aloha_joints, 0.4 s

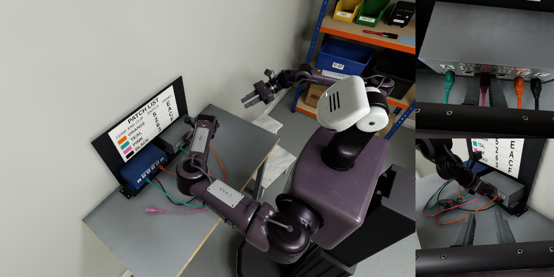R joints 107 103 -108 119 -31 32 -110, 478 -280 235, 53 75 -39, 82 -58 0, 30. L joints 89 3 -102 68 -59 -34 -31, 659 -45 72, 66 0 -75, -1 -100 -1, 13. Torso joints 728. Base. Camera 83 458 965, 43 -49 -76, -79 -61 -6
[1.547, 0.052, -1.781, 1.183, -1.032, -0.585, -0.533, 0.12, 1.872, 1.790, -1.877, 2.082, -0.544, 0.563, -1.927, 0.27, 0.728, 0.000, 0.000, 0.000]

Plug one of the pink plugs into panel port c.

[1.546, 0.044, -1.787, 1.146, -0.996, -0.588, -0.555, 0.00, 1.871, 1.779, -1.882, 2.072, -0.538, 0.564, -1.925, 0.27, 0.728, 0.000, 0.000, 0.000]
